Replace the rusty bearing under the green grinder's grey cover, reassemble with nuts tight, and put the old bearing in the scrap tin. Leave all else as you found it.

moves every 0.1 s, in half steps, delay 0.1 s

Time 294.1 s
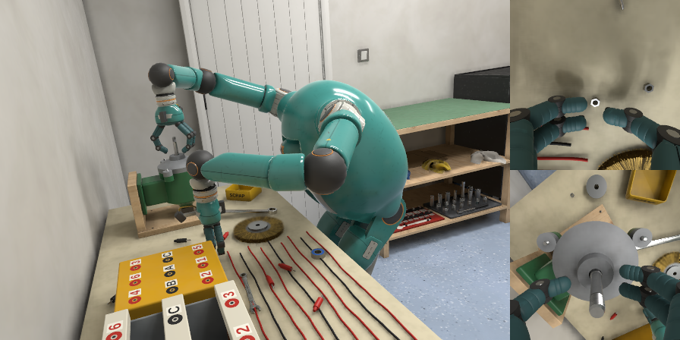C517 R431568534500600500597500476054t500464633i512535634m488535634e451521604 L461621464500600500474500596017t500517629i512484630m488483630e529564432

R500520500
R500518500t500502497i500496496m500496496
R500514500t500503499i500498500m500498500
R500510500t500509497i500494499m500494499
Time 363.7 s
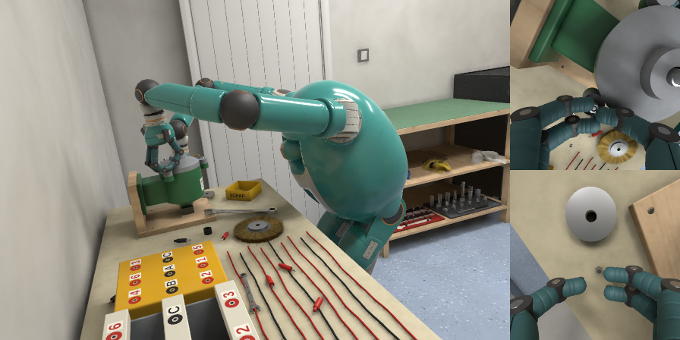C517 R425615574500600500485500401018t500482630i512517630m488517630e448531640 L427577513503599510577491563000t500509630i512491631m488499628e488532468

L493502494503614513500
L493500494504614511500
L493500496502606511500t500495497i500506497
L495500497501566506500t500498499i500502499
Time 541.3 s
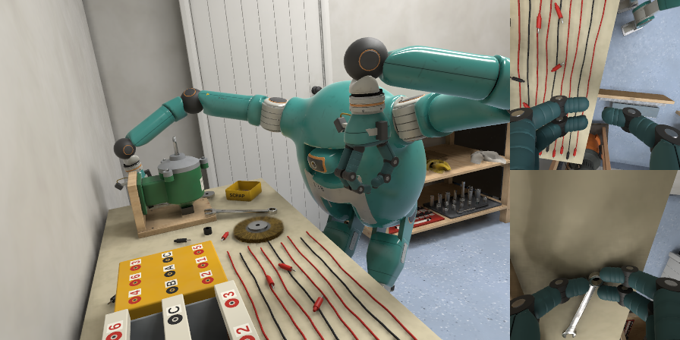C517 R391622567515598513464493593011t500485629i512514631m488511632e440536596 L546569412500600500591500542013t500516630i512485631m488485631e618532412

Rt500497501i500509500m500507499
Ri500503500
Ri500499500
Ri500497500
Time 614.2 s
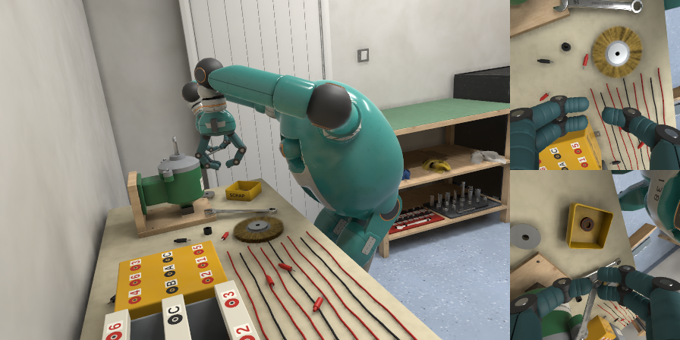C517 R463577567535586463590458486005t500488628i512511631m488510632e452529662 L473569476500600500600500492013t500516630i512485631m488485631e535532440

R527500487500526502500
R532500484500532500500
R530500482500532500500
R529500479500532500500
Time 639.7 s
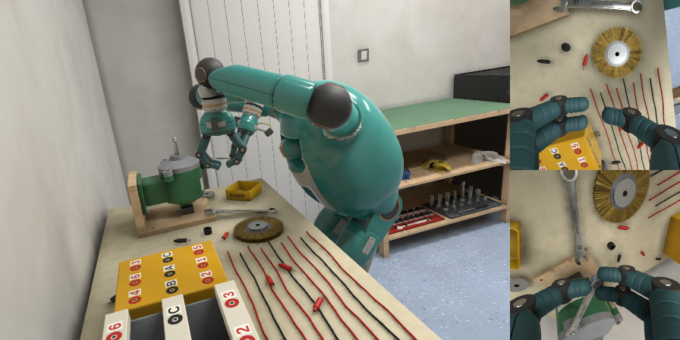C517 R477578526458586470496465406004t500488626i512511632m488507631e448533596 L473569476500600500600500492013t500516630i512485631m488485631e535532440

R496500491498502500500
hold
hold
R494502489500504498500
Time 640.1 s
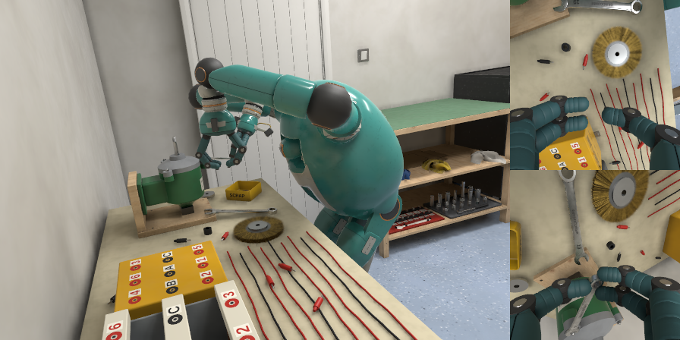C517 R477578526458585469496464407004t500488626i512511632m488507631e448533596 L473569476500600500600500492013t500516630i512485631m488485631e535532440

R493500484500506498500
R493500486500506500500
hold
R496500491
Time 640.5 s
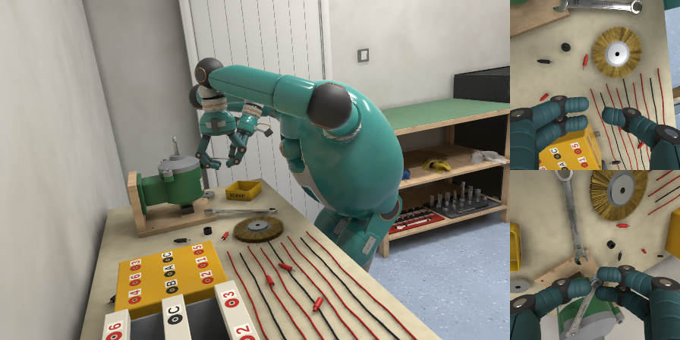C517 R476578525457586471493465407004t500488626i512510632m488507631e449533595 L473569476500600500600500492013t500516630i512485631m488485631e535532440

hold
hold
R494500489500504500500e505488497
R493500486500506500500m500498500e507482495
R493500486
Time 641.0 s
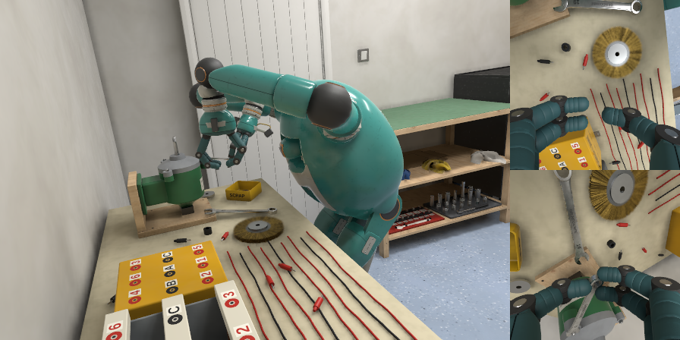C517 R476578525456585472491465407004t500488626i512510632m488507631e449531594 L473568476500600500600500492013t500516630i512485631m488485631e535532440

hold
hold
R492500488500504498500
R491500486500508500500
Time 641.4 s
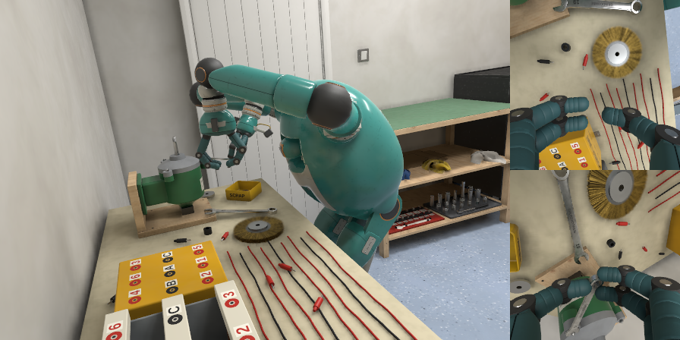C517 R476578524456586472489465407004t500488627i512510632m488507631e450531594 L473569476500600500600500492013t500516630i512485631m488485631e535532440

R493500486500506500500
hold
hold
R492500488500504500500
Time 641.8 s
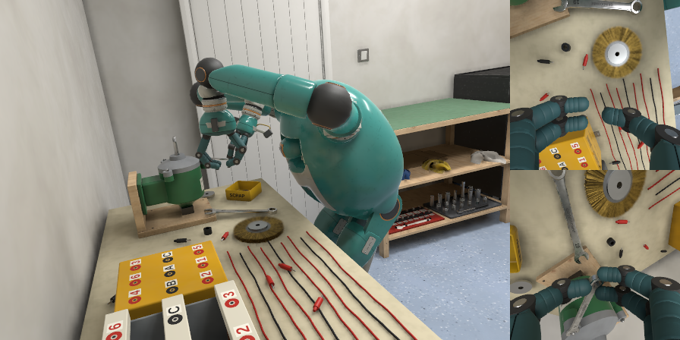C517 R475578524456586474487465407004t500488627i512510632m488507631e450531593 L473569476500600500600500492013t500516630i512485631m488485631e535532440

R491500486500506500500
hold
hold
hold
R492502488500504500500e505492495
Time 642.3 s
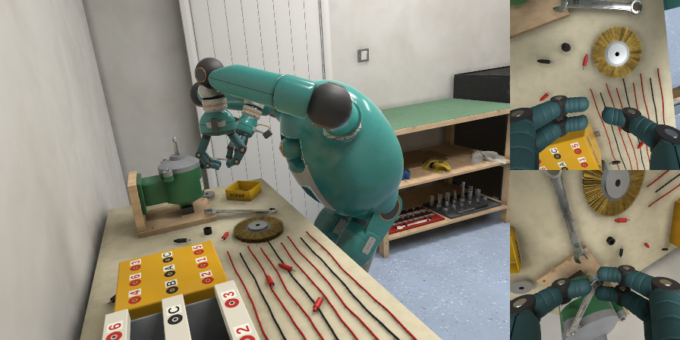C517 R475578523455586475485465408004t500488627i512510632m488507631e451531592 L473569476500600500600500492013t500516630i512485631m488485631e535532440

R491502486500506500500e507484495
R493500486500506498500
hold
hold
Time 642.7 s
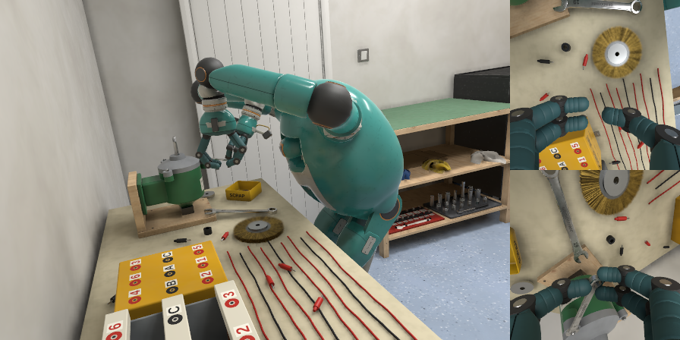C517 R475578522454586476482465408004t500488627i512510632m488507631e452529591 L473569476500600500600500492013t500516630i512485631m488485631e535532440

hold
R492500488498504500500
R491500486498506500500
R490500488500504500500
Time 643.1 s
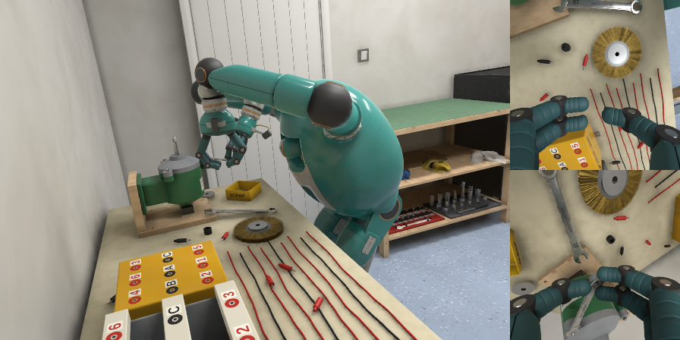C517 R474578522454586477480465409004t500488627i512510632m488507631e452529591 L473569476500600500600500492013t500516630i512485631m488485631e535532440

hold
hold
R492502488500504500500
R491502486500506500500
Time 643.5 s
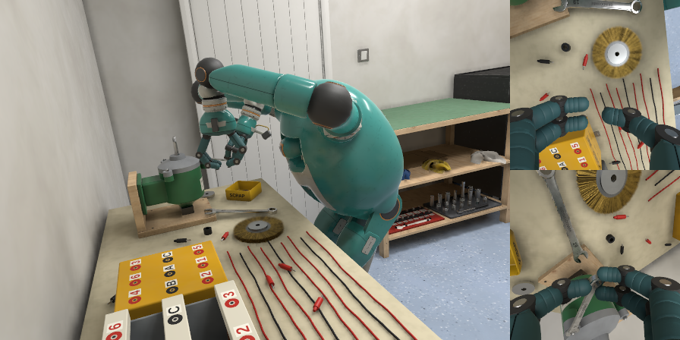C517 R474578522453586478479465409004t500488627i512510632m488507631e452529590 L473569476500600500600500492013t500516630i512485631m488485631e535532440

R490500488500506500500
hold
R492500490
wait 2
R490500488498504500500
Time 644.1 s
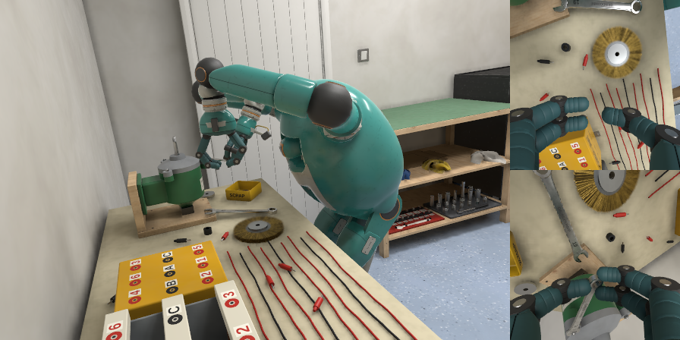C517 R474578521453586479477465409004t500488627i512510632m488507631e453528589 L473569476500600500600500492013t500516630i512485631m488485631e535532440

R489500485498506500500i500497500
hold
Rt500509498i500492495m500495496
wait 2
R496500497500492500500
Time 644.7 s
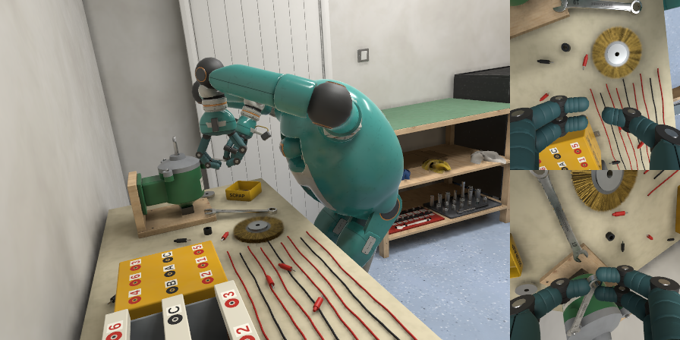C517 R474578521452585479475464410004t500487627i512509631m488506630e453529589 L473569476500600500600500492013t500516630i512485631m488485631e535532440

R505500507500480500500
R509500514500474498500
R511500517500476498500
R508500512500486498500t500507497i500490494m500493495
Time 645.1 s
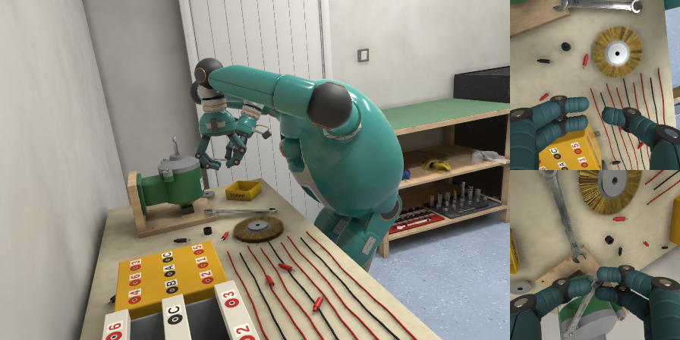C517 R475578523456586473488464407003t500489627i512511632m488508631e450529594 L473569476500600500600500492013t500516630i512485631m488485631e535532440

Rt500504499i500492495m500495496
hold
hold
R504498501
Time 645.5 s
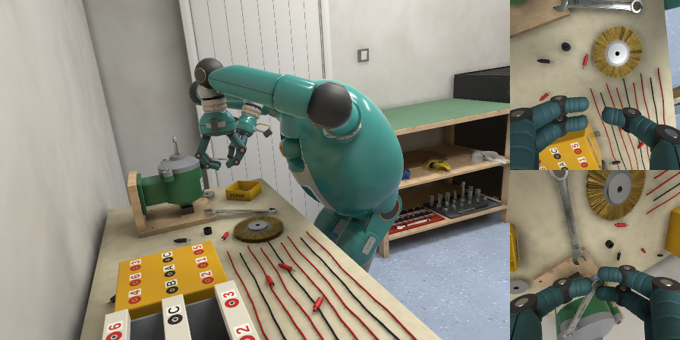C517 R476578524457586471491465407004t500489628i512511632m488508631e450529595 L473569476500600500600500492013t500516630i512485631m488485631e535532440

R506498499
R507498497
R507500497
R507500497
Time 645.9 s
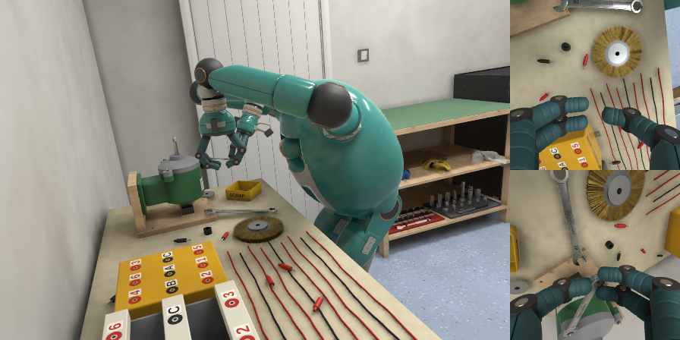C517 R477577524457586471491465407004t500488628i512511632m488508631e450529594 L473569476500600500600500492013t500516630i512485631m488485631e535532440

R509500498
R515498497
R522498494
R522498492
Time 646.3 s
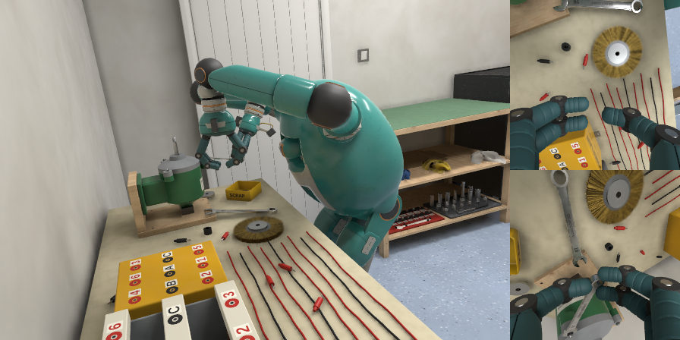C517 R479577523458586471491465407004t500488628i512511632m488508631e451529592 L473569476500600500600500492013t500516630i512485631m488485631e535532440

R522496492
R513490495
R504486499
R500490500
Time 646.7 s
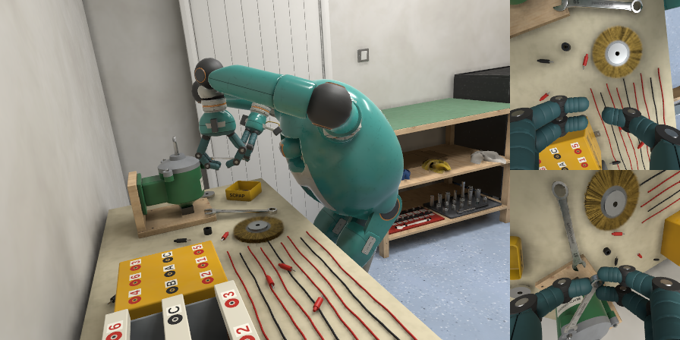C517 R483576522457586471491465407004t500488628i512511632m488508631e453527589 L473569476500600500600500492013t500516630i512485631m488485631e535532440

hold
hold
hold
B500502503
B501506512
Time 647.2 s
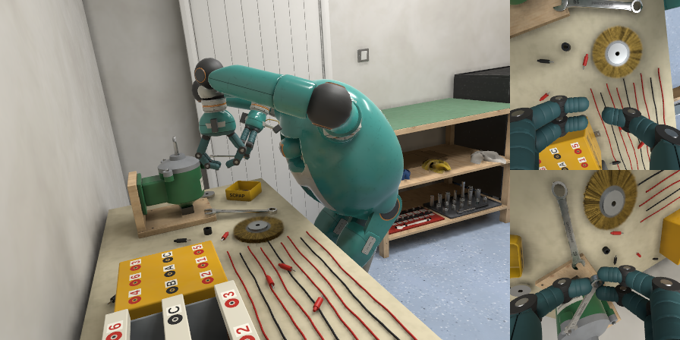C517 R483575521458586471491465407004t500488628i512511632m488508631e454527588 L473569476500600500600500492013t500516630i512485631m488485631e536532440

B503513525
B504520538
B504526549
B504530557
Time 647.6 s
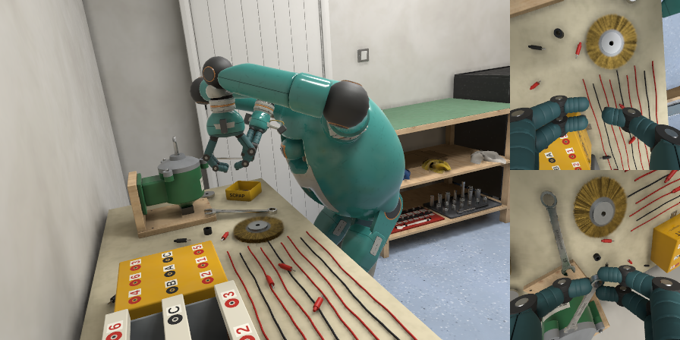C517 R488575512460586468498464407004t500488628i512511632m488508631e454527576 L480569466500600500600500499013t500516630i512485631m488485631e545532434

B505533562
B505534564
B505534563
B505531559
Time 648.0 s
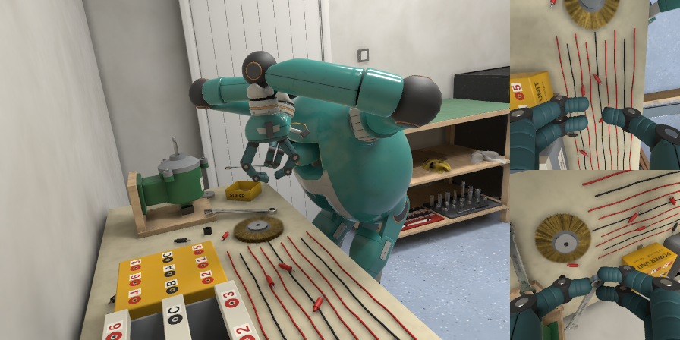C517 R504575486466586462515465408004t500488628i512511632m488508631e459527543 L505569439500600500598500517013t500516630i512485631m488485631e575532420

B504527553
B503522544
B503517532
B502510519
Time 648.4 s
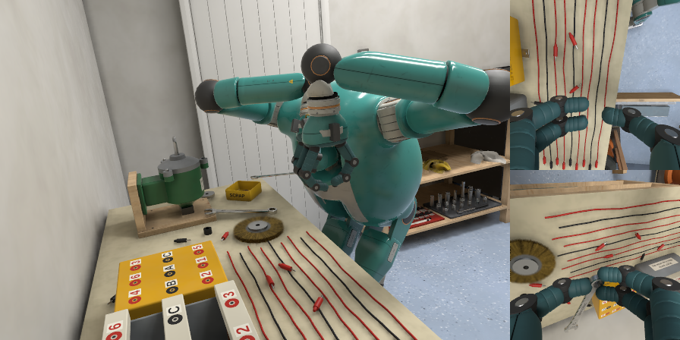C517 R524575464473586456531465412004t500488628i512511632m488508631e470527511 L533569418500600501594500534013t500516630i512485631m488485631e607532412

R498500502500498500500
hold
hold
hold
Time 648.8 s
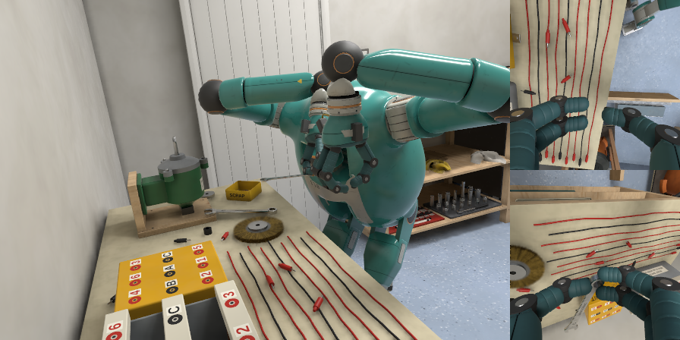C517 R526575462474586456533465413004t500488628i512511632m488508631e470527510 L537569416500600500593500536013t500516630i512485631m488485631e609532411

hold
hold
hold
R478516489504486499500
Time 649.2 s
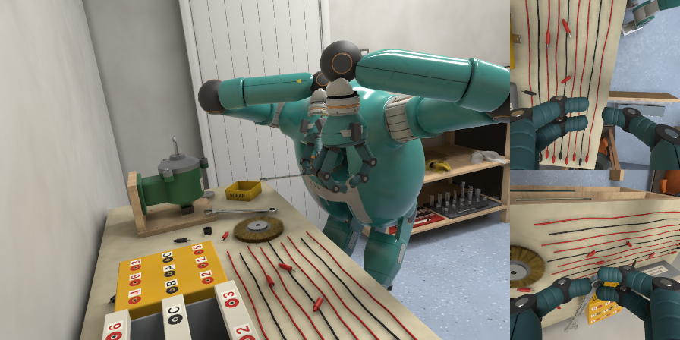C517 R526575462474586456533465413004t500488628i512511632m488508631e470527510 L537569416500600500593500536013t500516630i512485631m488485631e608532411

R458532477506470499500
R450538473508460500500
R454534474510454500500
R458532475512452502500
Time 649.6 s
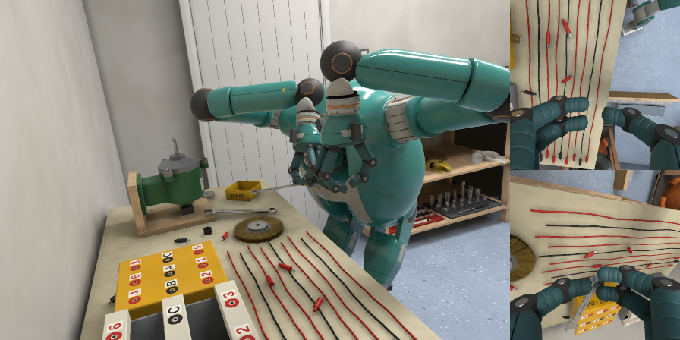C517 R519580458483588455549468419004t500488628i512511632m488508631e462533514 L537569416500600500593500536013t500516630i512485631m488485631e608532411

R458532475512450502500
R458532475511450504500
R456532477509450504500
R458532477509450506500
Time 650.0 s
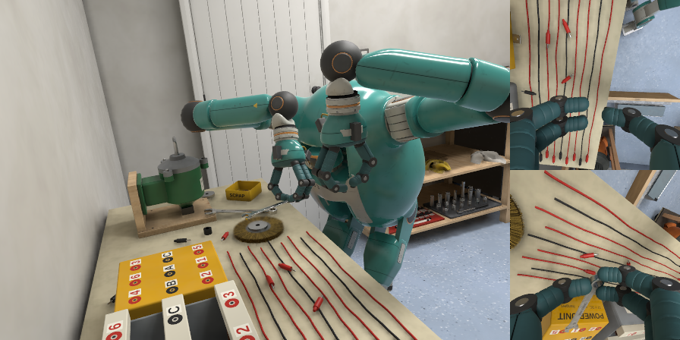C517 R509589452498592461579477443004t500488628i512511632m488508631e452543522 L537569416500600500593500536013t500516630i512485631m488485631e608532411

R458532475509450508500
R458532475508450510500
R458532475508450510500
R458532475506448509500
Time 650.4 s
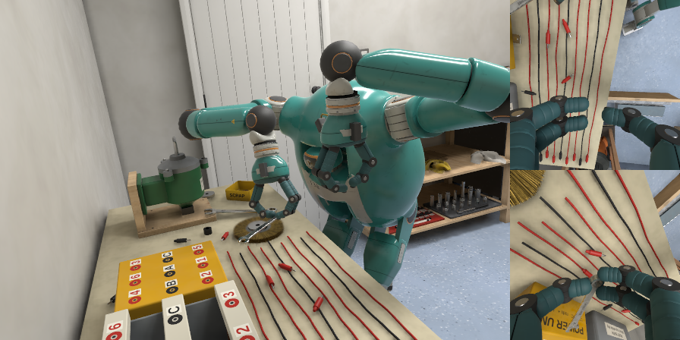C517 R500596447507595468595485474004t500488628i512511631m488508631e451548523 L537569416500600500593500536013t500516630i512485631m488485631e608532411

R460532475506450509500e506512491
R460534475504450511500i500491495m500494495e509510488
R460532475501450513500t500504499i500492495
R460532475501450513500
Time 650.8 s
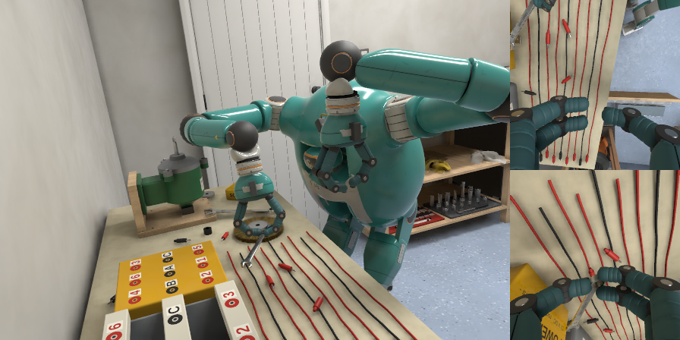C517 R491603442510596476599492511004t500488628i512511631m488508631e452551522 L537569416500600500593500536013t500516630i512485631m488485631e608532411

R462536476501452513500
R469552481500464508500
R478562487499476506500t500505498
R489540494i500493497
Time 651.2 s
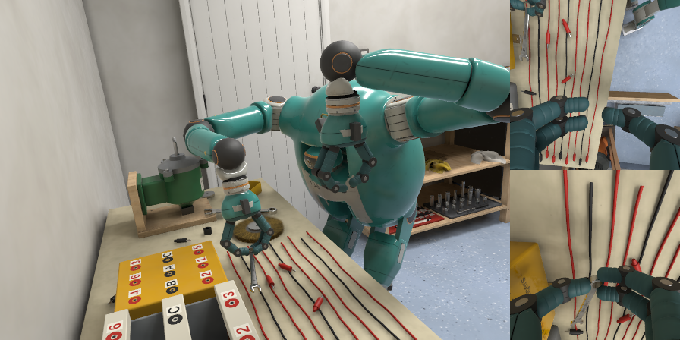C517 R484613437510597480592499540005t500488629i512510630m488509631e454557519 L537569416500600500593500536013t500516630i512485631m488485631e608532411

R498512500i500494497
hold
R500500500
R498502500
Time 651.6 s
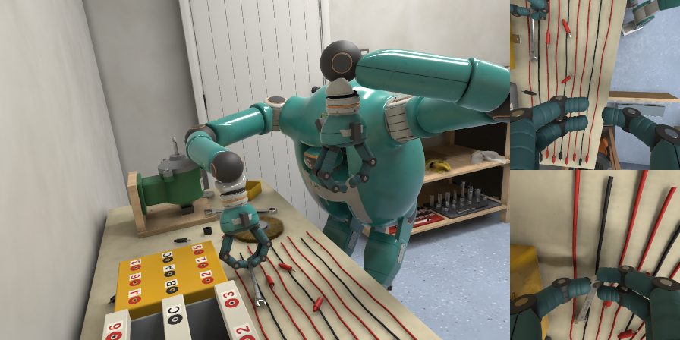C517 R483616437510597480590500543005t500488629i512510630m488509631e454558519 L537569416500600500593500536013t500516630i512485631m488485631e608532411

R500516500
R500528500500498500500
R500526500
R500516500
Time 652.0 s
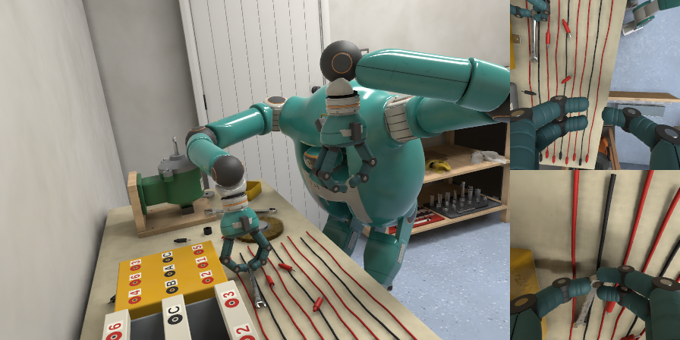C517 R483620437510597480590500543005t500488629i512510631m488509631e454560519 L537569416500600500593500536013t500516630i512485631m488485631e608532411

hold
hold
Rt500506497i500494497m500493495
hold
Rt500504497i500496498m500495496
